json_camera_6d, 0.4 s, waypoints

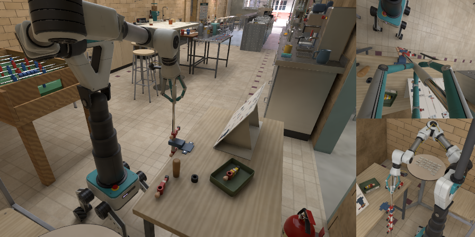R -19 -93 941, 7 65 76, 71 -57 42, 15, tips 0 -12 198, 14 8 200, -11 8 198. Base. Camera 661, 2 -86 -50
{"arm": {"position": [-0.019, -0.093, 0.941], "rotation": [-0.700, -0.510, 0.500, 0.710, -0.568, 0.417], "gripper": 0.015, "thumb": [0.000, -0.012, 0.198], "index": [0.014, 0.008, 0.200], "middle": [-0.011, 0.008, 0.198]}, "base": [0.000, 0.000, 0.000]}

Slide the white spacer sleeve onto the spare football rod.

{"arm": {"position": [-0.022, 0.010, 1.002], "rotation": [-0.702, -0.509, 0.497, 0.708, -0.576, 0.409], "gripper": 0.000, "thumb": [0.000, -0.002, 0.195], "index": [-0.010, -0.002, 0.189], "middle": [0.009, -0.003, 0.190]}, "base": [0.000, 0.000, 0.000]}
